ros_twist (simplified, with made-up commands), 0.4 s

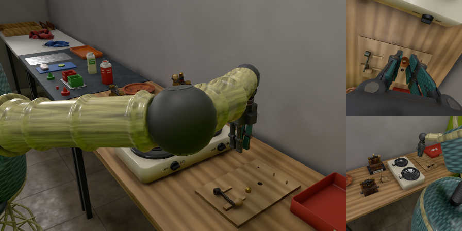R 751 -472 129, 1 0 -100, 99 -11 1, 20. Base. Camera 22 -1004 667, 57 69 -44, 77 -64 -1

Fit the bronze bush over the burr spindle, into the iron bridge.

twist: {linear: {x: -0.027, y: 0.262, z: 0.076}, angular: {x: 0.00, y: 0.00, z: 0.00}}
gripper: {position: 0.000}
cmd_vel: {linear: {x: 0.000, y: 0.000}, angular: {z: 0.000}}
